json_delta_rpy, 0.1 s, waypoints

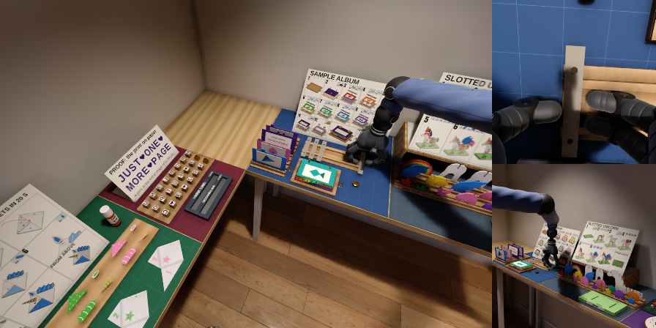R 876 -446 796, -1 0 -100, 33 94 -1, 26, tips 0 -25 159, 15 23 160, -15 23 160. Base. Camera 136 -1 1588, 66 6 -75, 9 -100 -1

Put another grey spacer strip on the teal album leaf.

{"arm": {"position": {"x": 0.3, "y": 0.1, "z": 0.7}, "rotation": {"roll": -0.2, "pitch": -0.2, "yaw": 0.6}, "grip": 0.09, "thumb": {"thumb_x": 0.0, "thumb_y": 5.0, "thumb_z": 0.0}, "index": {"index_x": 0.0, "index_y": -7.2, "index_z": 0.1}, "middle": {"middle_x": 0.0, "middle_y": -6.6, "middle_z": 0.0}}}
